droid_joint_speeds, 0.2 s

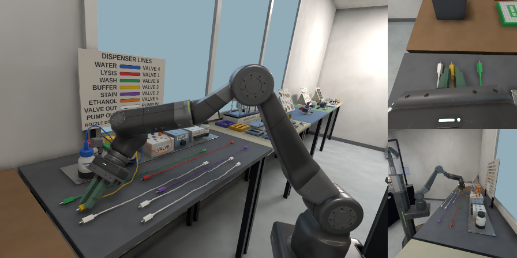R joints -9 49 57 44 58 100, 731 190 32, 26 63 -73, 94 -35 2, 14. Torso joints 331. Base. Camera 370 615 410, 19 -94 -28, -97 -22 9

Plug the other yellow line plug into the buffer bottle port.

[-0.09, -0.12, -0.25, -0.55, 0.30, 0.10, 1.00, 0.000, 0.000, 0.000, 0.00]
